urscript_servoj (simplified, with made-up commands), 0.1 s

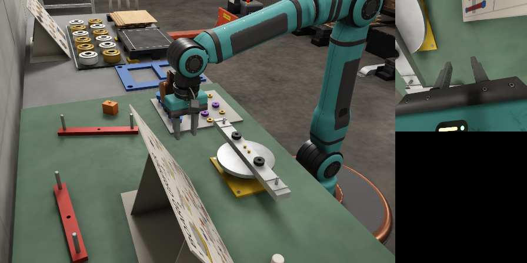R joints -4 0 106 0 75 87, 643 37 100, -1 0 -100, 99 11 0, 42. Base. Camera 941 796 632, -34 -77 -54, -92 38 4
servoj([-0.0616, -0.0065, 1.8436, 0.0045, 1.3065, 1.5249])
rq_move(158)
set_base([0.000, 0.000, 0.0000])

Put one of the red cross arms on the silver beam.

servoj([0.0249, 0.0673, 1.7777, -0.0039, 1.2900, 1.1875])
set_base([0.000, 0.000, -0.0003])
